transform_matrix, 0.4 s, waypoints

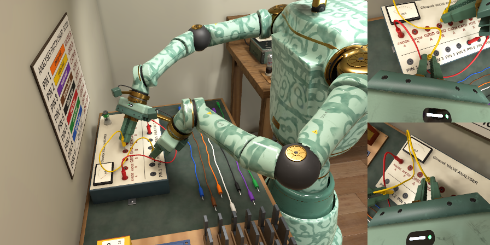R 679 35 111, 44 43 -79, 71 -70 1, 10. L 586 122 105, 53 -31 -79, -50 -86 1, 10. Base. Camera 576 848 699, -9 -82 -56, -99 15 -6
right matrix: 0.549 0.714 0.435 0.679 0.568 -0.700 0.433 0.035 0.614 0.010 -0.790 0.111; gripper: 0.010
left matrix: 0.684 -0.502 0.529 0.586 -0.393 -0.865 -0.313 0.122 0.615 0.006 -0.789 0.105; gripper: 0.010
base: 0.000 0.000 0.000

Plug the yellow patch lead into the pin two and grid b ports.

right matrix: 0.546 0.714 0.439 0.679 0.568 -0.700 0.433 0.035 0.616 0.013 -0.787 0.103; gripper: 0.000
left matrix: 0.684 -0.502 0.529 0.594 -0.392 -0.865 -0.313 0.130 0.614 0.007 -0.789 0.103; gripper: 0.000
